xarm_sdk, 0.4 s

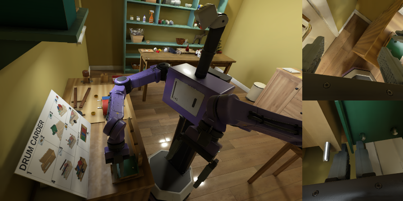R 589 67 66, 15 39 -91, -93 37 0, 15. L 490 270 295, 50 1 -87, 3 -100 0, 94. Base. Camera 754 355 698, -58 -57 -58, -76 64 13
right.set_servo_cartesian([588.9, 67.1, 65.9, 180.0, 24.6, -111.6])
right.set_gripper_position(136)
left.set_servo_cartesian([489.6, 269.9, 294.9, 179.9, -29.9, 1.8])
left.set_gripper_position(850)
base.move(0.0, 0.0, 0.0)

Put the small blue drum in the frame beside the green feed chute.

right.set_servo_cartesian([584.3, 54.2, 138.8, 183.8, 23.2, -105.8])
left.set_servo_cartesian([489.4, 269.6, 295.1, 179.8, -29.9, 1.8])
